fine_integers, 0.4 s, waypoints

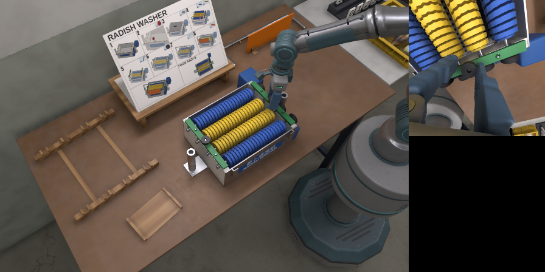R 358 353 150, 0 1 -100, 86 -50 0, 39. Base. Camera -240 927 1172, 46 -23 -86, -44 -90 0
35767,35333,14994,-27167,-15594,-149,3903,0,0,0

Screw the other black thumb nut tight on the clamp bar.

36160,35904,15009,-22905,-21358,-83,3903,-2,-21,0
